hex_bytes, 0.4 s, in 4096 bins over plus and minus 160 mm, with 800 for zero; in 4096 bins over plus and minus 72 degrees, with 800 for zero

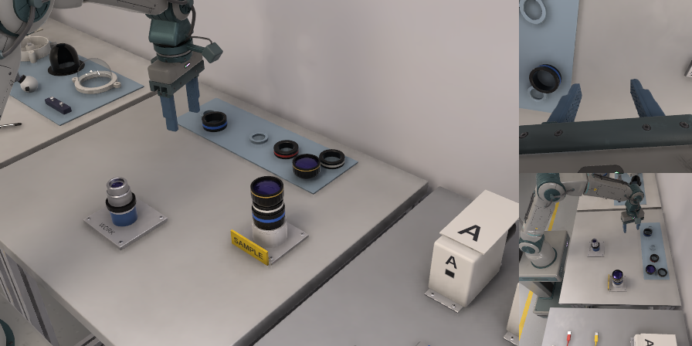R -178 591 1036, 0 100 -1, -46 -1 -89, 65. Camera 683, -3 58 82, 100 6 0

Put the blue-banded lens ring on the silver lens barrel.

7F93E18F17FB80361B682
